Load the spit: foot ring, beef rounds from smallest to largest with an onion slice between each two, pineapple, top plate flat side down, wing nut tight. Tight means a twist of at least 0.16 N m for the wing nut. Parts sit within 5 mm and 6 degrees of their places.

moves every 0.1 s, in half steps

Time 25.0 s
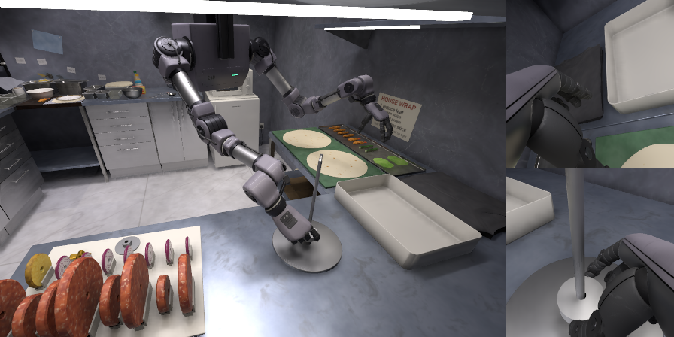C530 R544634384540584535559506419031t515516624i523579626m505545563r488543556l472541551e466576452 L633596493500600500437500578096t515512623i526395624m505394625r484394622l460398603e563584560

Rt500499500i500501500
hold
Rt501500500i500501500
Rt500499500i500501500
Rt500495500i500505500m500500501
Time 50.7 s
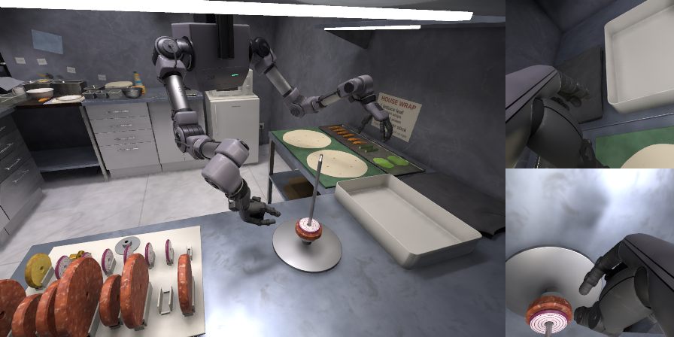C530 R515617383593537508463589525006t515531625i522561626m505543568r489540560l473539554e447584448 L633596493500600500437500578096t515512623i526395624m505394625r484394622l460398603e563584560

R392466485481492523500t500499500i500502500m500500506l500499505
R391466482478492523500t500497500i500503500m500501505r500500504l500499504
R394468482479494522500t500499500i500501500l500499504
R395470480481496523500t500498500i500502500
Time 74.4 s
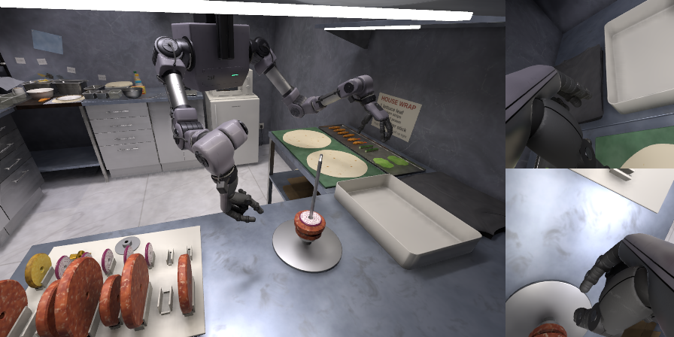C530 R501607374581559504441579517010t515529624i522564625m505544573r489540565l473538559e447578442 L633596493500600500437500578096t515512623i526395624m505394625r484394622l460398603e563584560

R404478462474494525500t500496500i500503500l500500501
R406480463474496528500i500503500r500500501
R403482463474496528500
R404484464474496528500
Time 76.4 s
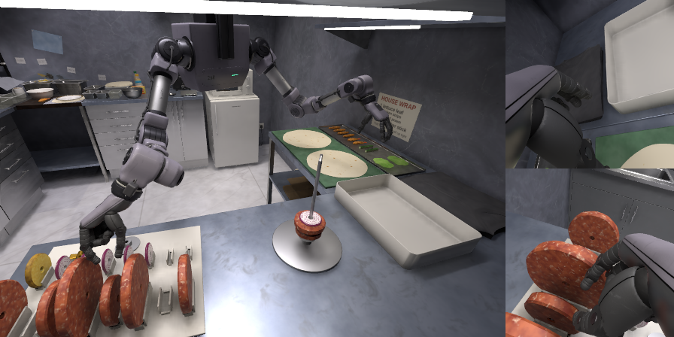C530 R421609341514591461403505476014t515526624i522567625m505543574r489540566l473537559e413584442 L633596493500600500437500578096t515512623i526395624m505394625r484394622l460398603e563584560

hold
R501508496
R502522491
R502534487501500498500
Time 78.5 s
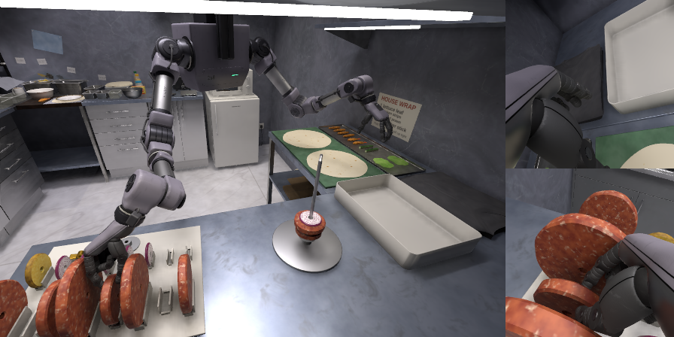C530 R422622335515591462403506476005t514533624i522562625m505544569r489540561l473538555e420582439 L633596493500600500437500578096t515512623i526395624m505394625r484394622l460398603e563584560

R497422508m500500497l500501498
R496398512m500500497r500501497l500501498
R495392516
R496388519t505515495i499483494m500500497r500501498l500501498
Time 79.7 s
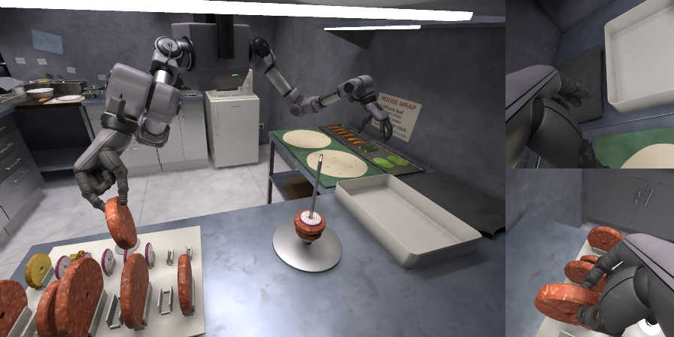C530 R438570340538585464409530473005t513533624i522562625m505545563r488542556l472539551e422569428 L633596493500600500437500578096t515512623i526395624m505394625r484394622l460398603e563584560

R585462496506494462500
R587464500506494462500
R586466504506494462500
R584470510508492462500
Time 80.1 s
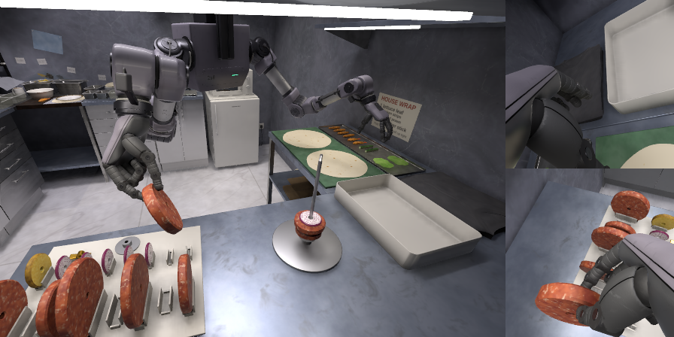C530 R457562340561573469421554471005t514533624i522562626m505545563r488543555l472540550e430564425 L633596493500600500437500578096t515512623i526395624m505394625r484394622l460398603e563584560

R584474514510492463500
R585478520512492464500
R585482526512492464500
R585486533514492463500
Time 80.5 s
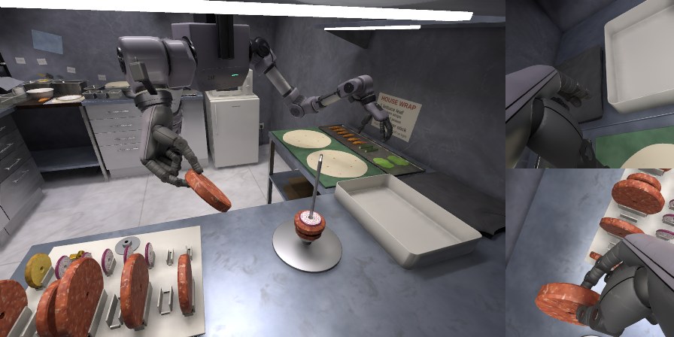C530 R476557344580556478440575473005t514533624i522562626m505545563r488543555l472540550e434561425 L633596493500600500437500578096t515512623i526395624m505394625r484394622l460398603e563584560

R583490539516492465500
R582496543518492466500
R583500549519490464500
R581504555520490465500
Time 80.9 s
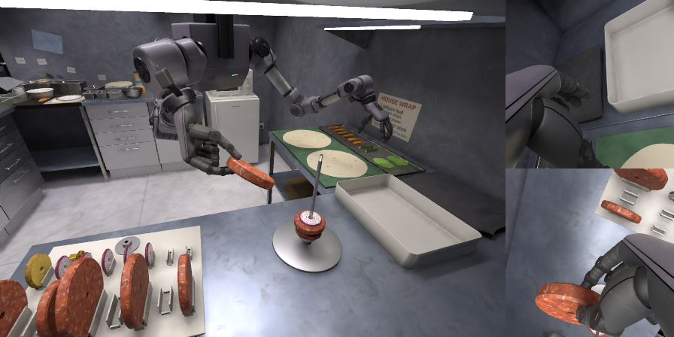C530 R494555354592537489461590480005t514533624i522562626m505545563r488543555l472540550e437564427 L633596493500600500437500578096t515512623i526395624m505394625r484394622l460398603e563584560

R582506560520490465500
R581510565521490468500
R579512565523490469500
R581514569525490469500t506516495
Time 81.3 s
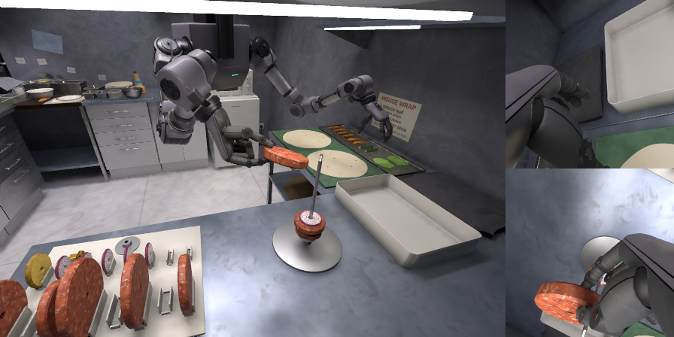C530 R511556367599516499484598493005t514533624i522562626m505545563r488543555l472540550e440570432 L632596493500600500437500578096t515512623i526395624m505394625r484394622l460398603e563584560

R580516574525490469500
R578516570523490472500
R577520564521492475500
R566518546515494483500
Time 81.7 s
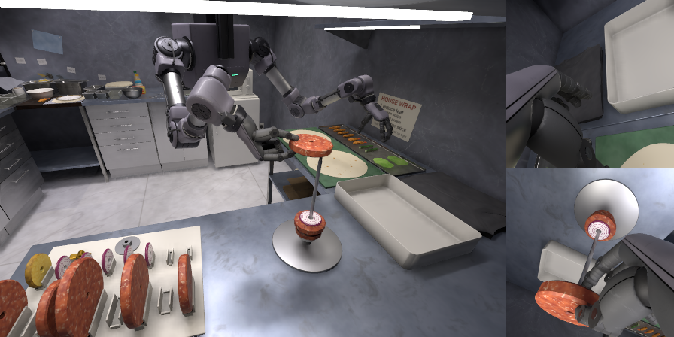C530 R528558382600496506504600509005t515533624i522562626m505545563r488543555l472540550e445577439 L632596493500600500437500578096t515512623i526395624m505394625r484394622l460398603e563584560

R550516527
R530508510
R513502502
R503500500
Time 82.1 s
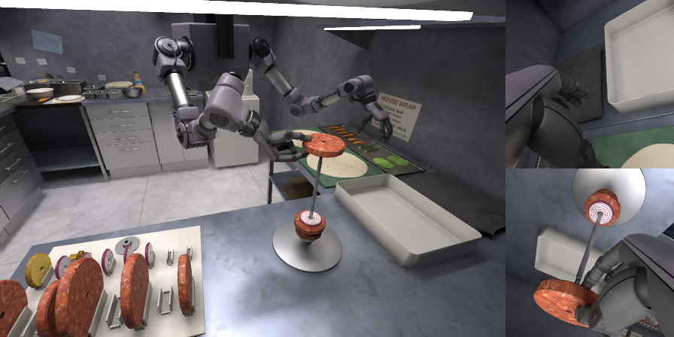C530 R535560385599492508507599512005t515533624i522562626m505545563r488543555l472540550e451578443 L633596493500600500437500578096t515512623i526395624m505394625r484394622l460398603e563584560

hold
hold
R500508497498500499500
R499520494495500496500
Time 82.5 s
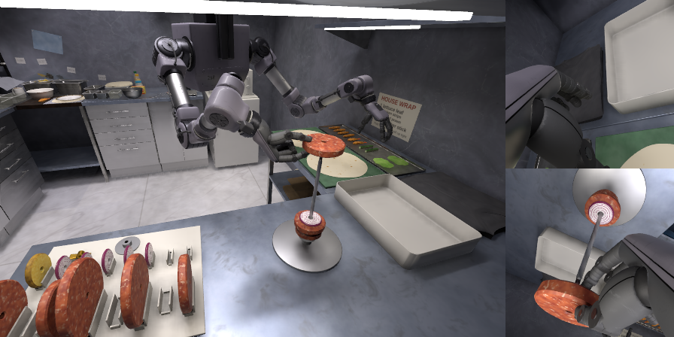C530 R535561385599492508507599511005t515533624i522562626m505545563r488543555l472540550e450578443 L633596493500600500437500578096t515512623i526395624m505394625r484394622l460398603e563584560

R499532494
R500538497
R498544499498502499500
R500552500
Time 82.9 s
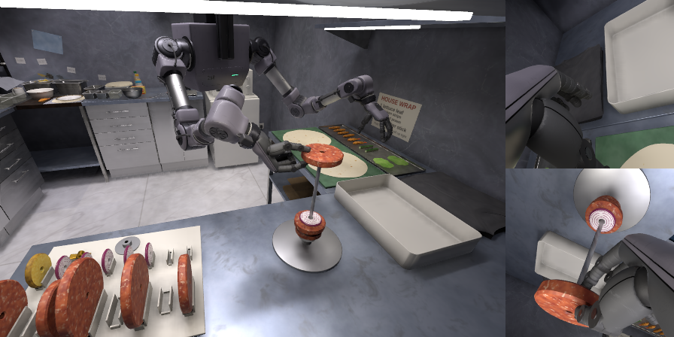C530 R535568384599491508508599509005t515533624i522562626m505545563r488543555l472540550e449581445 L633596493500600500437500578096t515512623i526395624m505394625r484394622l460398603e563584560

R499566502
R500578500
R500590500
R500600500
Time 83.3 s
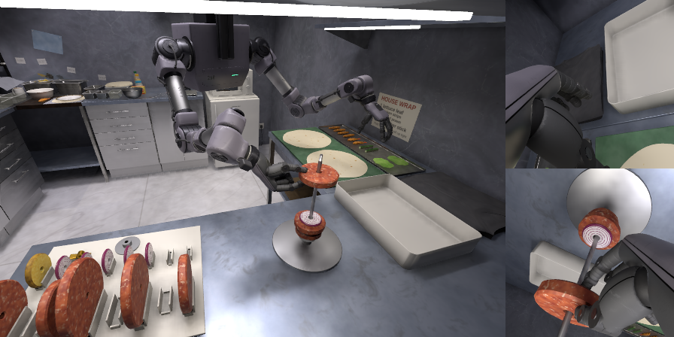C530 R535584384599491507508599509005t515533624i522562626m505545563r488543555l472540550e446585449 L632596493500600500437500578096t515512623i526395624m505394625r484394622l460398603e563584560

R500602500
R500600500500500503500
R500588500498500509500
R500570500497500518500t503515495
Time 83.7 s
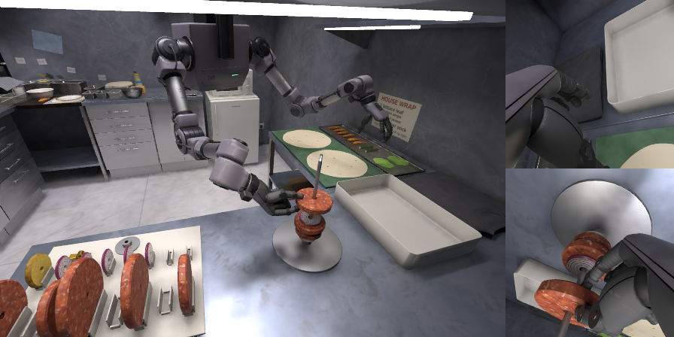C530 R535605384599494508506599509005t515533624i522562626m505545563r488543555l472540550e446587452 L632597493500600500437500578096t515512623i526395624m505394625r484394622l460398603e563584560

R500546500499500519500t501507498i499492498
R502526501499500514500t501500500i500501500
Rt501499500
R500502500
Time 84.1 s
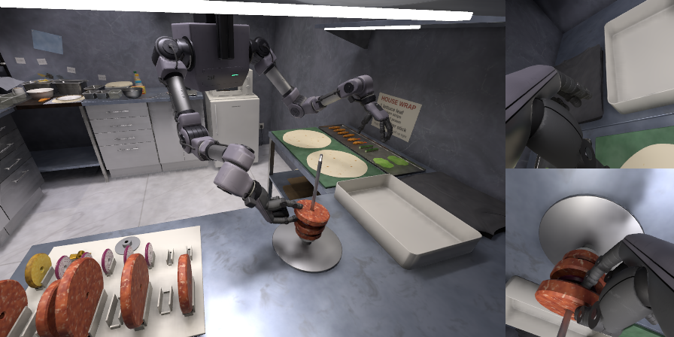C530 R535612385600503508496600508008t515532624i522564626m505545563r488543555l472540550e449586453 L632596493500600500437500578096t515512623i526395624m505394625r484394622l460398603e563584560

Rt500499500i500500499
Rt500498500i500501500
Rt500496500i500503500
Ri500503500
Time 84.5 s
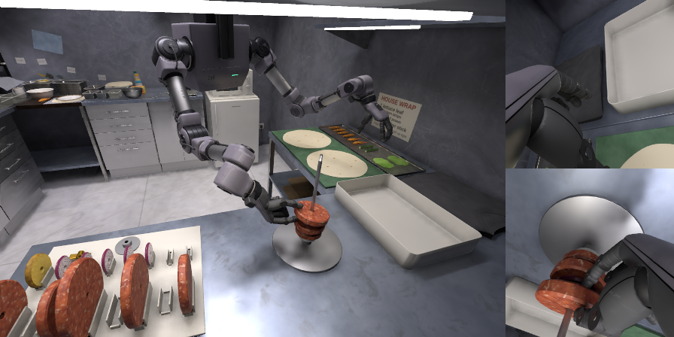C530 R535612384600503508496600508011t515529624i522566626m505545563r488543555l472540550e449586453 L632596493500600500437500578096t515512623i526395624m505394625r484394622l460398603e563584560

Ri500502500
hold
R498502499i500501500
R491506498
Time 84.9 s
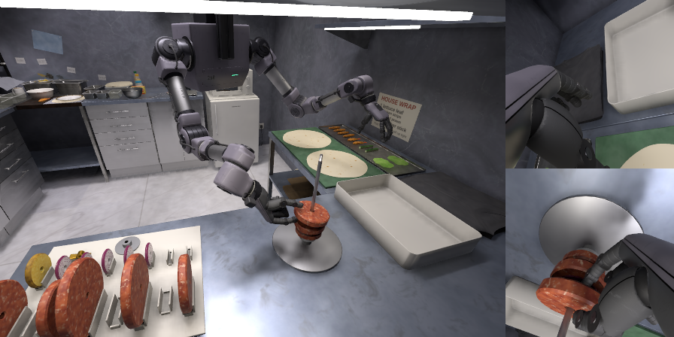C530 R535612384600503508496600508014t515527624i522568626m505545563r488543555l472540550e449586453 L633596493500600500437500578096t515512623i526395624m505394625r484394622l460398603e563584560

R481508499
R470512497
R457506498
R441490496i500498499
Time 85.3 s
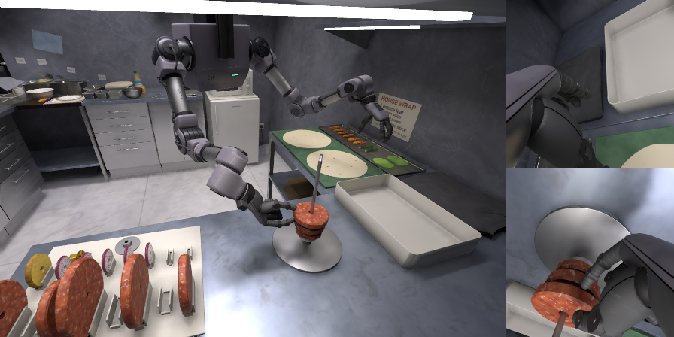C530 R529614384600504508496600508015t515527624i522569626m505545563r488543555l472540550e444588453 L633596493500600500437500578096t515512623i526395624m505394625r484394622l460398603e563584560

R441480496t500499500m500500502r500499502l500499501
R462486497i500498500m500499506r500499505l500499504
R488496499r500499505l501498507
Rm500500506r500499505l500498506
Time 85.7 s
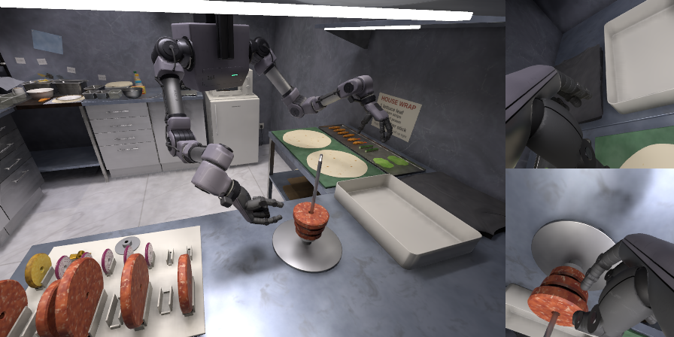C530 R521612383600504508496600508014t515526624i522567625m505544568r488542560l473539554e436590452 L632596493500600500437500578096t515512623i526395624m505394625r484394622l460398603e563584560

Rm500500506r500499505l500499504
Rr500499504l500500503
Rr500499503
Rt500497500i500504501m500500503l500500501
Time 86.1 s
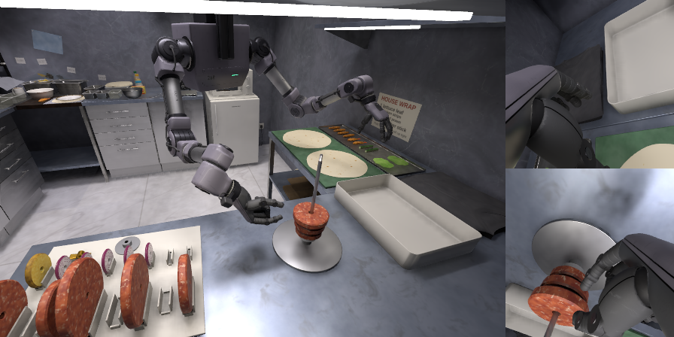C530 R521612383600503508496600508014t515526624i522567625m505543573r489541565l473538559e436590452 L633596493500600500437500578096t515512623i526395624m505394625r484394622l460398603e563584560

Rt500487502i501516503m500503518
Rt500474501i503529501m500519539
Rt500468499i503531498m500551546
Rt500474497i502523496m500554533r500500501
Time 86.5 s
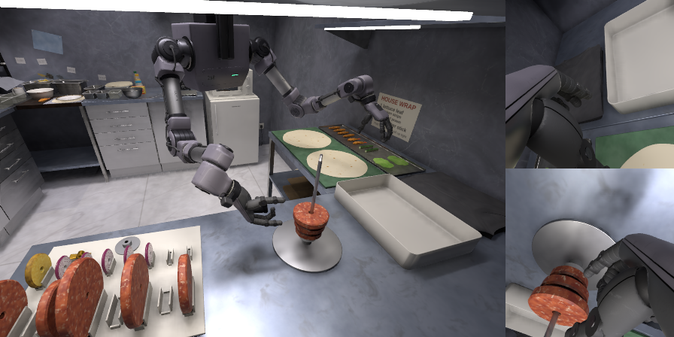C530 R521612383600503508496600508061t515502626i525594627m505562614r489540565l473538559e436590452 L633596493500600500437500578096t515512623i526395624m505394625r484394622l460398603e563584560

Rm500542512
Rm500520501
Rm500508499
Rt500501500i500499500m500501499
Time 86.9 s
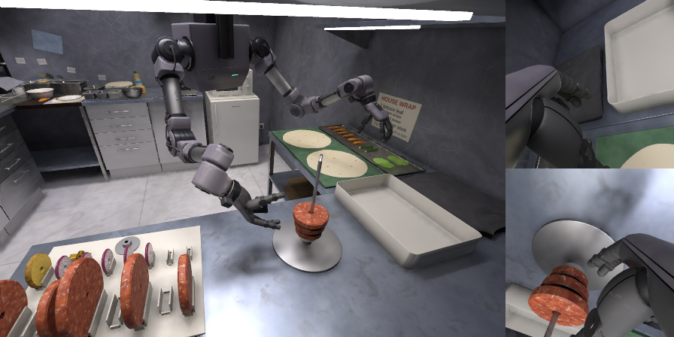C530 R521612383600503508496600508096t515488623i526606624m505605626r489540566l473538559e436590452 L633596493500600500437500578096t515512623i526395624m505394625r484394622l460398603e563584560

R488500499498500506500t500504501i500496501m500496499
R472500497492500514500t500505501i499495501m500495500
R455498494488500523500t500507501i499493501m500493500
R440498493485500531500t500509500i499491500m500491500
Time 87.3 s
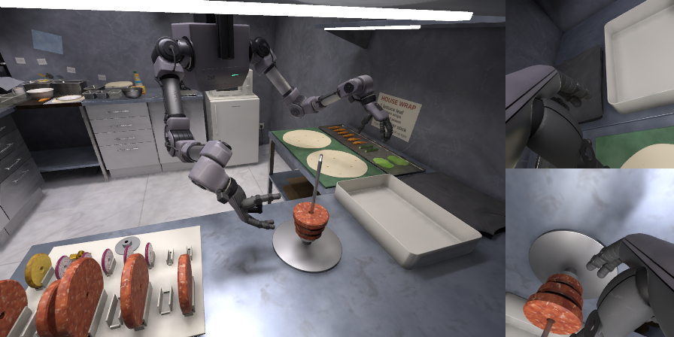C530 R516612383599513507487599503091t515494624i525600626m505600625r489540566l473538559e434591453 L633596493500600500437500578096t515512623i526395624m505394625r484394622l460398603e563584560

R430500493482500534500t500510500i499490500m500490500
R428500494481500536500t500511500i499490500m500490500
R432500495481502536500t500511500i499490500m500489500
R432500495483504537500t500511500i499489500m500489500
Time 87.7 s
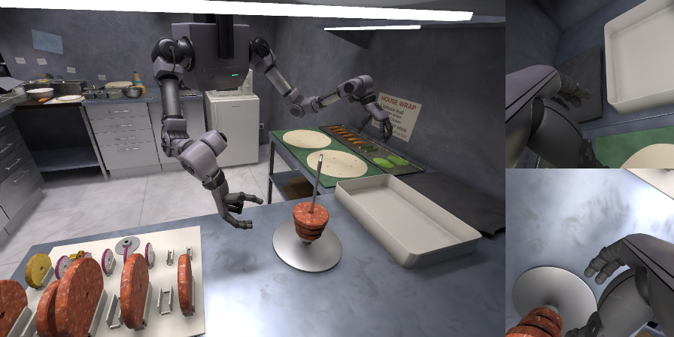C530 R501613381592538503463592491065t515507624i524586626m505587625r489540566l473538559e431593454 L632596493500600500437500578096t515512623i526395624m505394625r484394622l460398603e563584560

R431500496483504537500t500511500i499489500m500489500
R432502495484504535500t500511500i499489500m500489500
R432502495484506538500t500510500i499490500m500489500
R432500495486508537500t500509500i499489500m500489500
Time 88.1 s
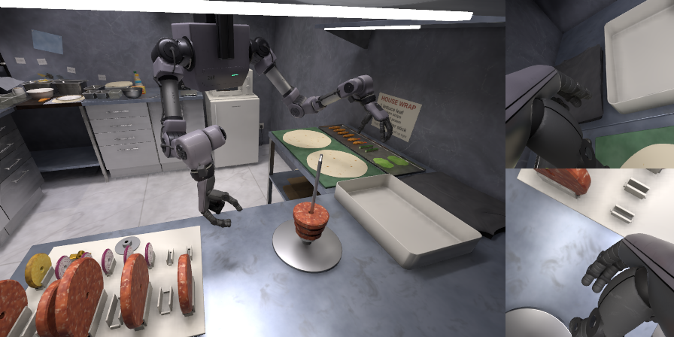C530 R486614380579561494439578482038t515520624i523573626m505573625r489540566l473538559e429594457 L632596493500600500437500578096t515512623i526395624m505394625r484394622l460398603e563584560

R431502496486508537500t500509500i499494500m500495500
R431504496484508538500t500503500i499494500m500495500
R434504496486510539500t500504500m500496500
R434504496486510539500t500502499i500497499m500498499
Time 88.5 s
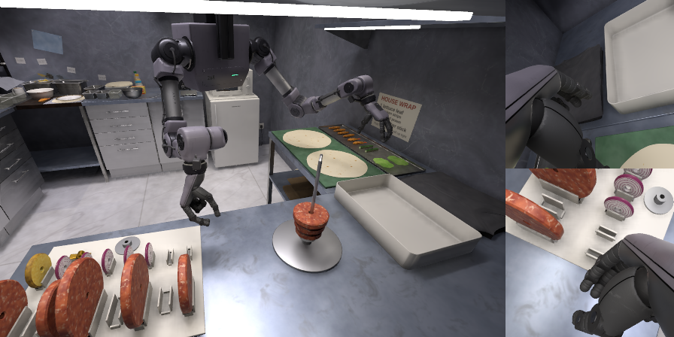C530 R471614378560578483420557479023t515527625i522564626m505565625r489540566l473538559e429596460 L632596493500600500437500578096t515512623i526395624m505394625r484394622l460398603e563584560

R434504496487510538500t501516495i499491497m500493497r500500498l500500499
R432506497487510538500t500501500i500500499m500499500r500499500l500500501
R432504495486508539500t500504500i500498500m500498500r500500499l500500499
R432504495486508539500t501512497i500495499m500494498r500500498l500500498
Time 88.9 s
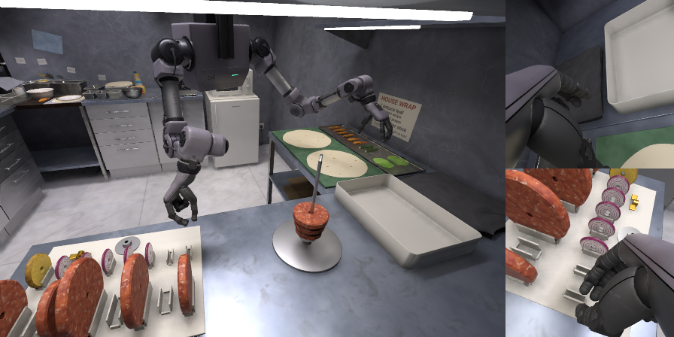C530 R456615377536589471407532481013t515533623i522561624m505562625r489540566l473538559e429598463 L633596493500600500437500578096t515512623i526395624m505394625r484394622l460398603e563584560

R432506495487508538500t500497501i500502501m500502501r500500501l500500501
R434508496487506538500r500500501l500500501
R435506494489506539500
R435506494489506539500
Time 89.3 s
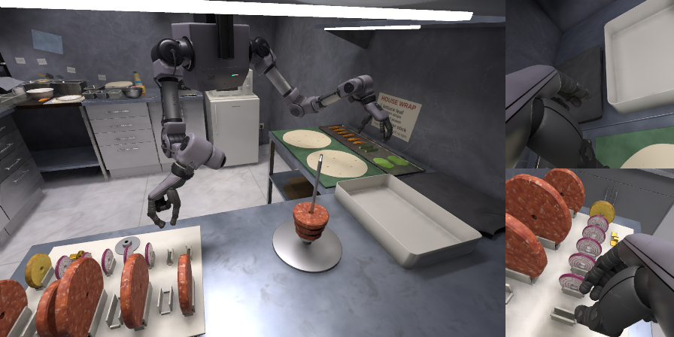C530 R440617376509592462401503484016t515532624i522563625m505563625r489540566l473538559e425599466 L632596493500600500437500578096t515512623i526395624m505394625r484394622l460398603e563584560

R438508494488504536500i500501500
R445512494491504533500
R463516493493504522500
R480522490496502512500
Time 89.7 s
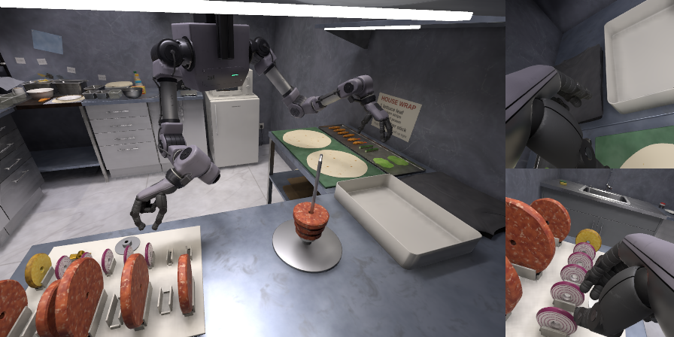C530 R429619374487589457403480487018t515530624i522563625m505564625r489540566l473538559e421600468 L632597493500600500437500578096t515512623i526395624m505394625r484394622l460398603e563584560

R494520491
R500516493499500502500
R504508495
R501504498
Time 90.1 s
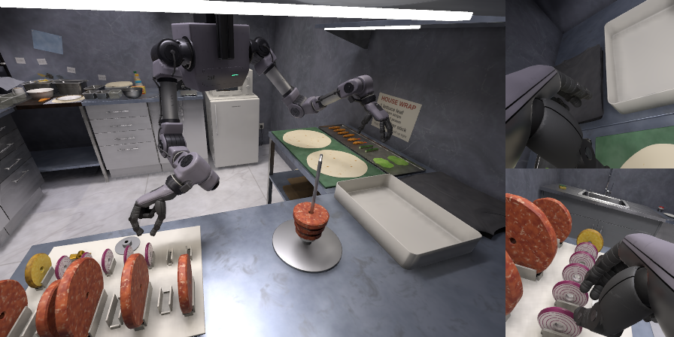C530 R428622372485589456403478488018t515530624i522563625m505564625r489540566l473538559e421600468 L633596493500600500437500578096t515512623i526395624m505394625r484394622l460398603e563584560

hold
hold
R500518493
R503538485
R504546481
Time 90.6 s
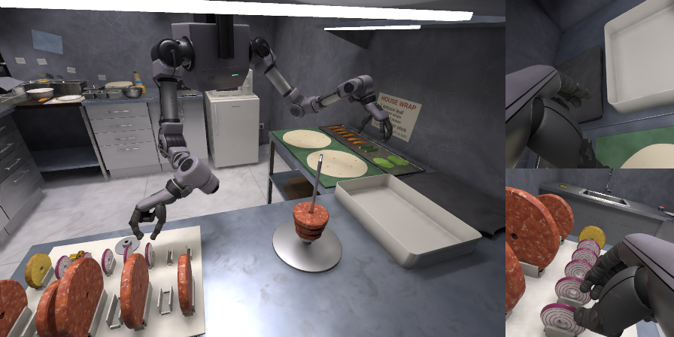C530 R428626371486589456403478488018t515530624i522563625m505564625r489540566l473538559e422600467 L632596493500600500437500578096t515512623i526395624m505394625r484394622l460398603e563584560

R505542484t500502500i500499500m500498500
R502528487t500505500i500496500m500495500
R502516494i500496500m500495500
Rt500504500i500495500m500494500
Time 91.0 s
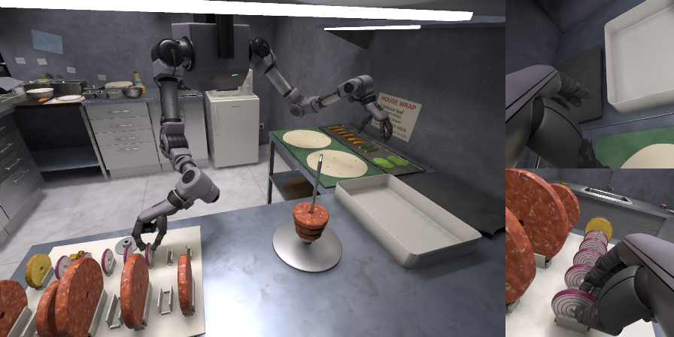C530 R429632368485589456403478488011t515534624i522560625m505560626r489540566l473538559e424599466 L633596493500600500437500578096t515512623i526395624m505394625r484394622l460398603e563584560

R500502500t500504500i500495500m500494500
Rt500504500i500495500m500494500
Rt500499500i500495500m500499499
Rt500503499i500498499m500497498
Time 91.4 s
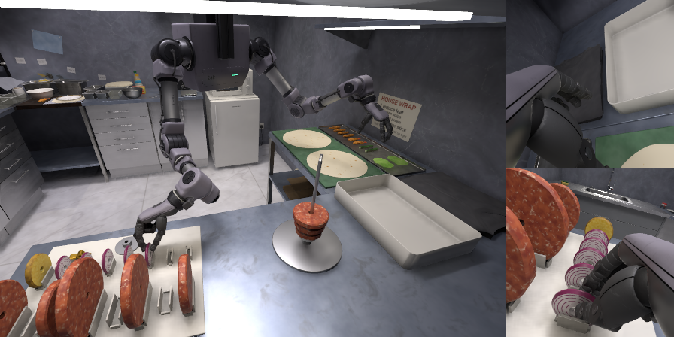C530 R429633368486589456403478488005t515535625i521556626m505556626r489540566l473538559e424599466 L632596493500600500437500578096t515512623i526395624m505394625r484394622l460398603e563584560

R500500500t501510497i500497498m500495497r500500498l500500499
R500496500t501516495i500496498m500493497r500500497l500500497
R500484500i500494498m500493497
R499470502m500492497r500500497
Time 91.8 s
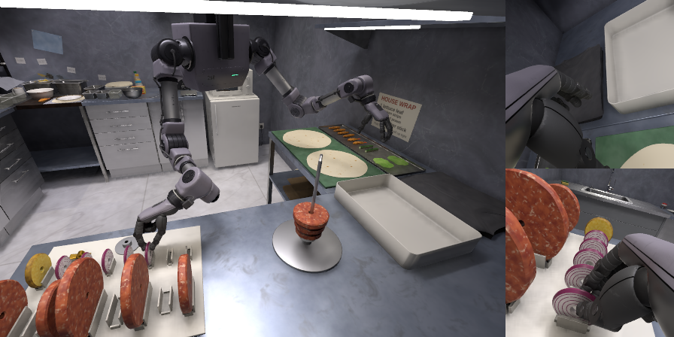C530 R429631368486589456403478488003t515538624i521556625m505555626r489540563l473538557e424599465 L633596493500600500437500578096t515512623i526395624m505394625r484394622l460398603e563584560

R496444512i499493497r500500497l500500498
R495422524l500500498
R506414522501500496500t502514495r500500497l500500498
R523416512501498486500l500501498
